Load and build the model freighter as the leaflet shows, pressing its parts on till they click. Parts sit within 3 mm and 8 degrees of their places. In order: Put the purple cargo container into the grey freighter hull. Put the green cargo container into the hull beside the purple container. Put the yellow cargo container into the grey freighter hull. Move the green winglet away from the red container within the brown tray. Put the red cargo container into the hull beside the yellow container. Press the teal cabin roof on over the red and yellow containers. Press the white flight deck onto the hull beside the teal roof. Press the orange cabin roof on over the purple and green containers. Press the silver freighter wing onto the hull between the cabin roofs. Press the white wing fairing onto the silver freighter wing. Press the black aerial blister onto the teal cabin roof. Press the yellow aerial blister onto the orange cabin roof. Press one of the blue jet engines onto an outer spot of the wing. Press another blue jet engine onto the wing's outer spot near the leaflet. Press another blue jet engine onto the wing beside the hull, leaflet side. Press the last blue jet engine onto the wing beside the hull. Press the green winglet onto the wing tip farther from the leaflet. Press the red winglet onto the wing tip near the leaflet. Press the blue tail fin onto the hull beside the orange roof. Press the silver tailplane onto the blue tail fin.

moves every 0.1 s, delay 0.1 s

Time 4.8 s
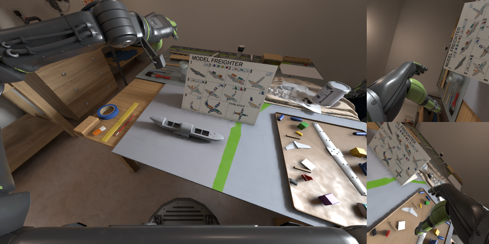C549 R625554311500600501499499600096t515488623i521606624m504606625r487607622l472604602e634558234 L480542375489575565433543439096t515512623i521394624m504394625r487393622l472396602e400527295 E500549

L467532479473475485500e491504494
L471527479476477488500
L476522481480479491500
L480518483484482493500
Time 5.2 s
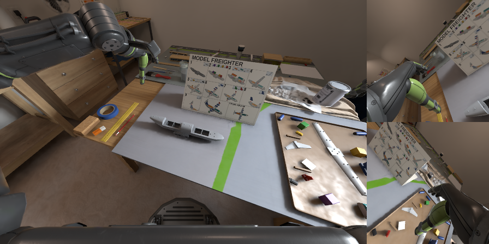C549 R625554311500600501499499600096t515488623i521606624m504606625r487607622l472604602e635558234 L466558364493597525472522406096t515512623i521394624m504394625r487393622l472396602e395529292 E500549

L484514485488485494500
L487510488491488496500
L490506491493492497500
L494503495495496499500
